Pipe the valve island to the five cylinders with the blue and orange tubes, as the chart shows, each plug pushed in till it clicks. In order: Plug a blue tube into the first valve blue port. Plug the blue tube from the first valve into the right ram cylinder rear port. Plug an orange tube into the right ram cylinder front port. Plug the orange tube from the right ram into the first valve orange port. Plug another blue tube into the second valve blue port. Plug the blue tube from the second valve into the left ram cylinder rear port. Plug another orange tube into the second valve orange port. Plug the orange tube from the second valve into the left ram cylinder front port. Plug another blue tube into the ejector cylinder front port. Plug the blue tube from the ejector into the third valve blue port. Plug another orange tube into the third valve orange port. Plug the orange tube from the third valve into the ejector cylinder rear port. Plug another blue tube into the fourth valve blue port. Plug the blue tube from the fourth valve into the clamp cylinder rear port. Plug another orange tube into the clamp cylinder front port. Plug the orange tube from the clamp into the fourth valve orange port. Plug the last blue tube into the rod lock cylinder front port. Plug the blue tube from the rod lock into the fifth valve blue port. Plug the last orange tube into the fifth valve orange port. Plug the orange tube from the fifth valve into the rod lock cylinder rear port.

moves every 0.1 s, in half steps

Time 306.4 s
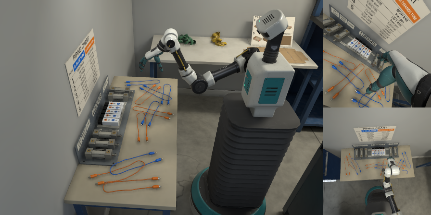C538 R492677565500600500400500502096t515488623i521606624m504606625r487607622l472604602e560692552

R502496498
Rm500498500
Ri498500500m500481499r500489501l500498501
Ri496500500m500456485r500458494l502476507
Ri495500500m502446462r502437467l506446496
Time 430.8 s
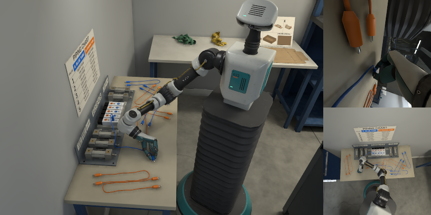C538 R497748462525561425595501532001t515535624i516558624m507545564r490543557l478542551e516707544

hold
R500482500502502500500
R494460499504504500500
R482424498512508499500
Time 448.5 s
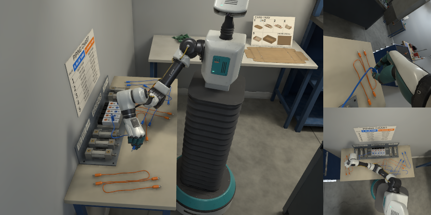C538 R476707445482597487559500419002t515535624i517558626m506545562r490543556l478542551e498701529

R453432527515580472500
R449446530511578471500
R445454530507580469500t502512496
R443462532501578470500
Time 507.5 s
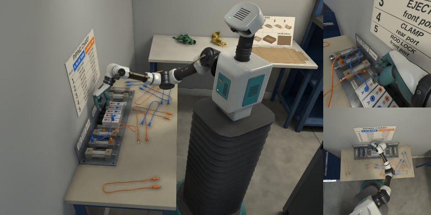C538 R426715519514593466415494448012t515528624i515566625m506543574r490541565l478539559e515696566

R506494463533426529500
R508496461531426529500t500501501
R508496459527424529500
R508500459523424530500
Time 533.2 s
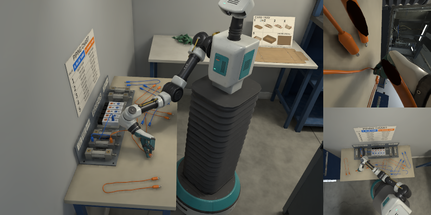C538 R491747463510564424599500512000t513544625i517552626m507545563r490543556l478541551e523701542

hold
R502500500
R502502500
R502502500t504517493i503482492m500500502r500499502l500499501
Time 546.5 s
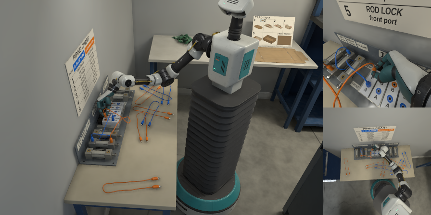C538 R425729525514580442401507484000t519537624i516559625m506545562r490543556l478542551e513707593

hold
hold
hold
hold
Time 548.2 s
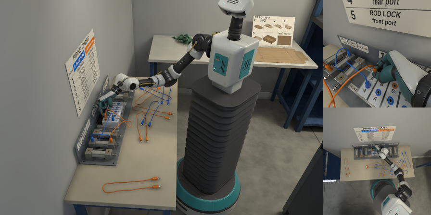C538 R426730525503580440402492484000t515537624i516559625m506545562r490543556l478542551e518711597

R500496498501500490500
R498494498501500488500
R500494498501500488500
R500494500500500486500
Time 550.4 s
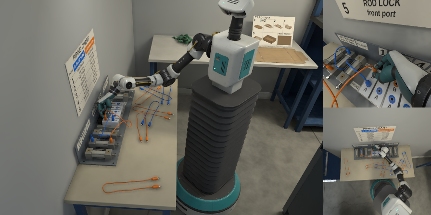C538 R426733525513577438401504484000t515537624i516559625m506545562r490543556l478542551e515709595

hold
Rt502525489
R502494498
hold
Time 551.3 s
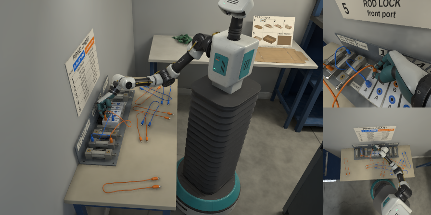C538 R425732525513577438401505484000t515537624i516559625m506545562r490543556l478542551e515708595

R504506502502500502500t505538478i508462477
R506512501t506539477i509461476
R508518501t506540476i509460475
R508524501t505538478
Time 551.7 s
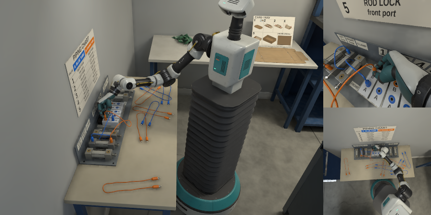C538 R426733525512578438401503484000t516539623i516560625m506545562r490543556l478542551e515709595

R508528501
hold
R508524499502500496500
hold
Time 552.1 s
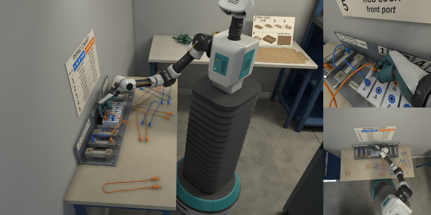C538 R426735525512577438401502484000t518539623i516560625m506545562r490543556l478542551e516709595

hold
hold
R504504500502500498500
R502494500500500500500t501529485i507467483
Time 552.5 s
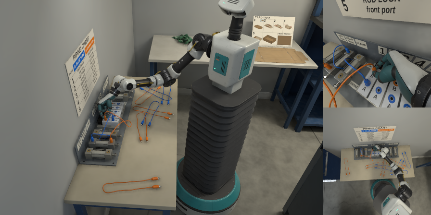C538 R426734525512577438401502484000t517539623i516559625m506545562r490543556l478542551e516709595

R502492500t500510496i502488496
Rt501499500i500501500
Rt501498500i500503500
Rt501496500i500505500
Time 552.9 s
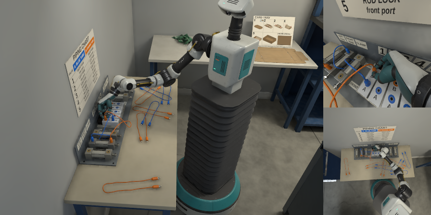C538 R426734525512577438401502484003t517536624i516562626m506545562r490543556l478542551e516709596

Rt499493500i499505500m500499505r500499502l500499504
Ri499503500m500499504r500498506l500499503
Rt498496501i500499500m500499507r500499504l501498505
Ri500498500l500500503
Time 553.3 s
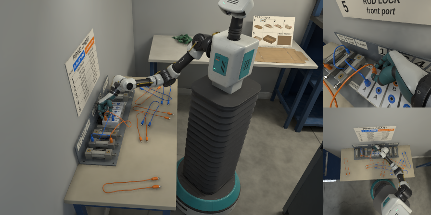C538 R426734525512577438401502484011t516529624i515566626m506543569r490541561l478540555e516709596

Rr500500502l500501503
Rt499500500m500500502l500500502
Rm500500502r500500502
Rm500500502r500500502
Rm500500502l501500501
R502490504t500498500i500502500m500500502r500500502
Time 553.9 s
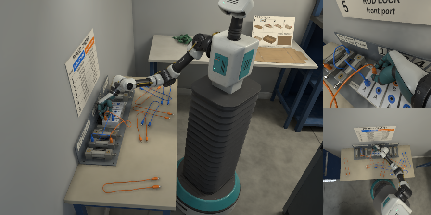C538 R426734525512577438401502484010t515529624i515565626m506543572r490541564l478540558e516709596

R501478512l500500501
R505454524t500498500r500499501l500499501
R513424531r500499501
R526412519509486507500m500500501
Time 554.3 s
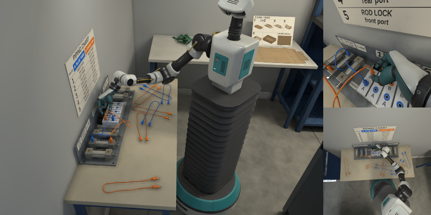C538 R426726529511577438401502485014t515527624i515567626m506543574r490540566l479539559e514707602

R541424491524462515500
R551446468533444525500
R553464456534436530500
R555478456530436535500
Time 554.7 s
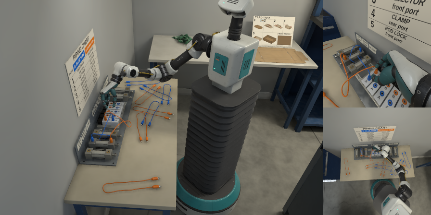C538 R435715526515589458412494454014t515527624i515567626m506543575r490540566l479539560e511704600

R556482458526436537500
R558486461521436542500
R556488464515436545500
R557492466509436545500
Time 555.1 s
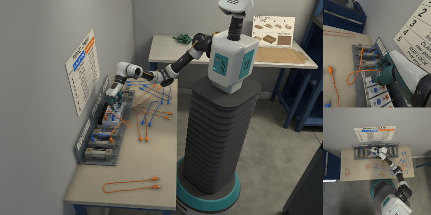C538 R445713519503597477443483420014t515527624i515567626m506543575r490540566l479539560e513708593

R555494468503436546500
R551494472497436545500
R548496477491436545500
R542494479485436544500
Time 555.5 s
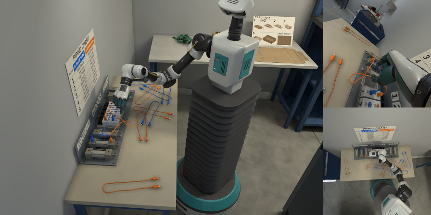C538 R454712513482595473491471405014t515527624i515567626m506543575r490540566l479539560e517710595

R538496482480438540500
R532494484474438539500
R527496489470438534500
R519498492469442528500
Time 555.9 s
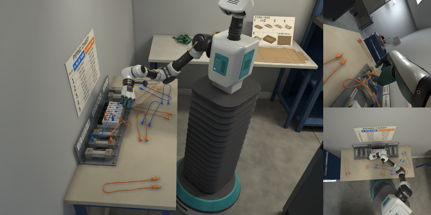C538 R461712509474582449540461417014t515527624i515567626m506543575r490540566l479539560e515707603

R512498497472450521500
R508498497477462515500
R504496500483476508500
R502496500490486503500
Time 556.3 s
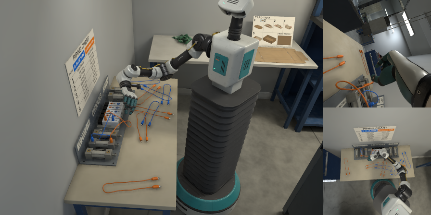C538 R462711508482570431565455438014t515527624i515567626m506543575r490540566l479539560e512704605

hold
hold
hold
B497502495
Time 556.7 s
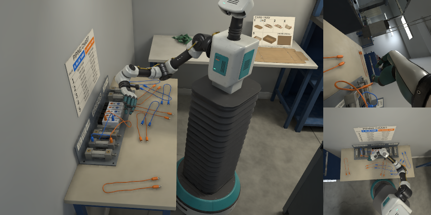C538 R462711508484569429566454441014t515527624i515567626m506543575r490540566l479539560e511703604

B489509482
B479518465
B471526450
B466530441
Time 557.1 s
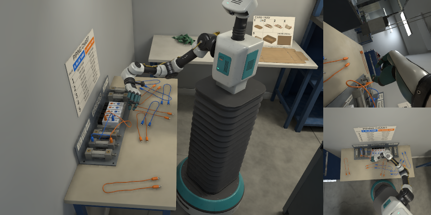C538 R468712521478569431560454435014t515527624i515567626m506543575r490540566l479539560e527703613

B465531440
B469527447
B477520461
B488510479
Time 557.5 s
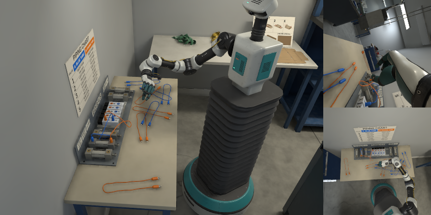C538 R485710540467569435550455426014t515527624i515567626m506543575r490540566l479539560e554703622

hold
hold
hold
hold
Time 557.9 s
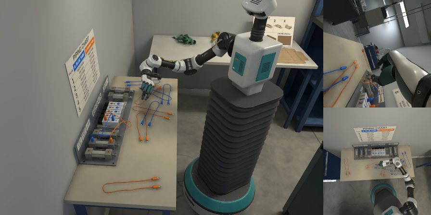C538 R482712542467569436549454426014t515527624i515567626m506543575r490540566l479539560e555703623

hold
hold
hold
hold
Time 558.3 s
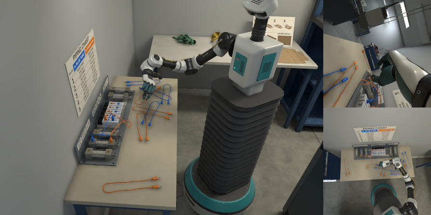C538 R484711542466569436549455426014t515527624i515567626m506543575r490540566l479539560e555703623

hold
hold
R506500497503494506500
R509506495508486513500
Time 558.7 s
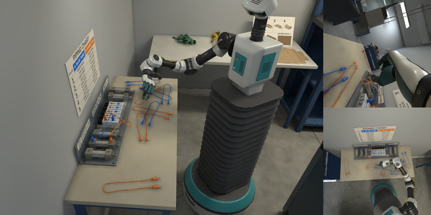C538 R484712542466569436550455426014t515527624i515567626m506543575r490540566l479539560e555703623

R519528490513472527500
R529554487514458539500
R542580481515448549500
R548594477512446553500
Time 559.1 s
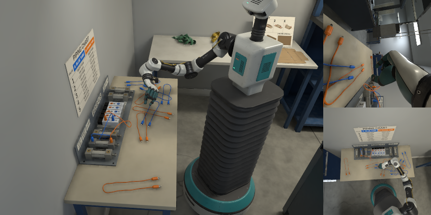C538 R489722539467566433576477439014t515527624i515567626m506543575r490540566l479539560e555707615

R537592472507456546500
R521580472504466534500
R507558475502482518500
R500536480
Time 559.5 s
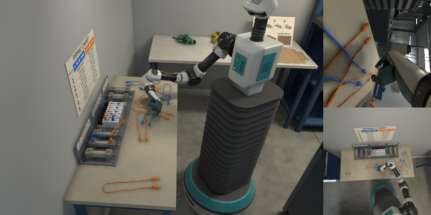C538 R493738534468560427591499460014t515527624i515567626m506543575r490540566l479539560e559713604

R499516488
hold
hold
R502496500500500502500
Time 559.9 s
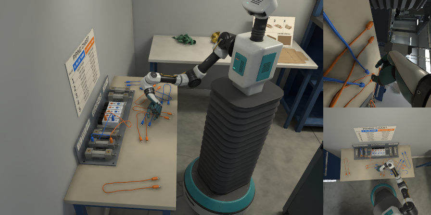C538 R493740532468560427592500460014t515527624i515567626m506543575r490540566l479539560e559713601

hold
hold
R499504488
R496514478
